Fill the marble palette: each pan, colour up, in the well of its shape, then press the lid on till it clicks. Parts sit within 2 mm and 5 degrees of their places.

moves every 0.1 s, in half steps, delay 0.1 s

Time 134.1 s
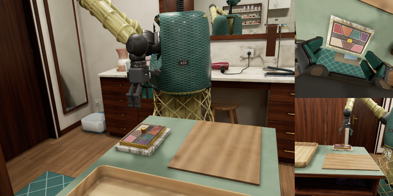C517 R489574487500600499456500410112e420451553

R499498506
hold
hold
hold
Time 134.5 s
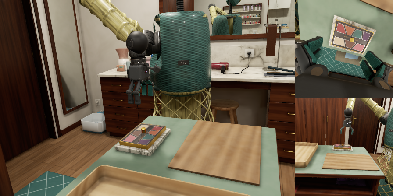C517 R489573489500600500456500410112e419450555

hold
hold
R499502498
hold
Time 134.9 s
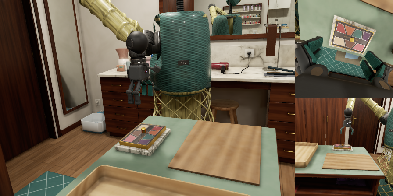C517 R489573489500600500456500410112e419450555

hold
hold
